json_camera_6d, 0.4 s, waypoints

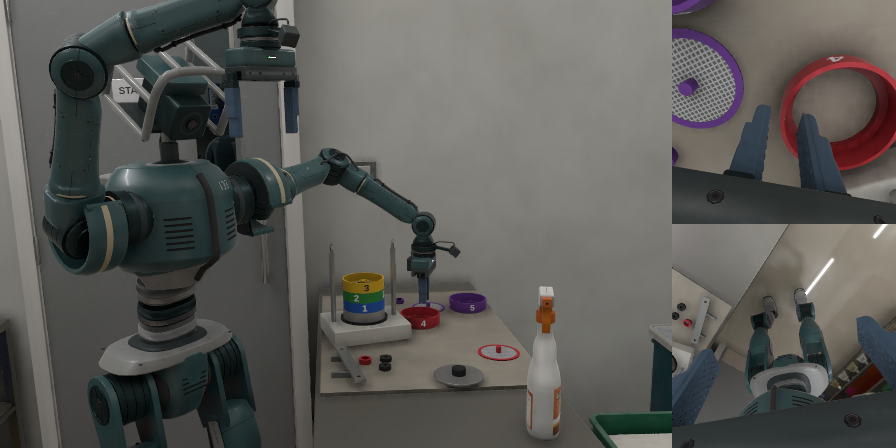R -113 -153 1013, 4 98 18, -65 16 -75, 110. L 246 205 1780, 3 98 18, -33 18 -92, 23. Base. Camera 601, -3 -98 -18
{"right": {"position": [-0.113, -0.153, 1.013], "rotation": [0.763, 0.090, -0.640, -0.646, 0.161, -0.746], "gripper": 0.110}, "left": {"position": [0.246, 0.205, 1.780], "rotation": [0.942, 0.036, -0.334, -0.335, 0.182, -0.925], "gripper": 0.023}, "base": [0.000, 0.000, 0.000]}

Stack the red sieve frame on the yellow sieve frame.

{"right": {"position": [-0.113, -0.153, 1.013], "rotation": [0.763, 0.090, -0.641, -0.646, 0.161, -0.746], "gripper": 0.110}, "left": {"position": [0.246, 0.239, 1.786], "rotation": [0.942, 0.029, -0.335, -0.335, 0.185, -0.924], "gripper": 0.023}, "base": [0.000, 0.000, 0.000]}
